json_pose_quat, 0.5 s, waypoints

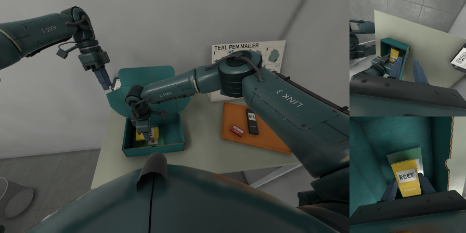R 442 71 51, -1 -1 -100, -100 0 1, 54. L 567 205 230, -29 -14 -95, 96 3 -29, 30. Base. Head -7 50. Camera 106 -9 548, 64 -8 -76, -12 -99 0
{"right": {"position": [0.442, 0.071, 0.051], "rotation": [0.007, 0.708, -0.706, 0.001], "gripper": 0.054}, "left": {"position": [0.567, 0.205, 0.230], "rotation": [0.057, -0.680, -0.715, 0.152], "gripper": 0.030}, "base": [0.000, 0.000, 0.000], "head": [-0.120, 0.869]}

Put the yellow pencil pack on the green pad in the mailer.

{"right": {"position": [0.442, 0.071, 0.029], "rotation": [0.002, 0.706, -0.709, -0.001], "gripper": 0.069}, "left": {"position": [0.566, 0.205, 0.230]}}
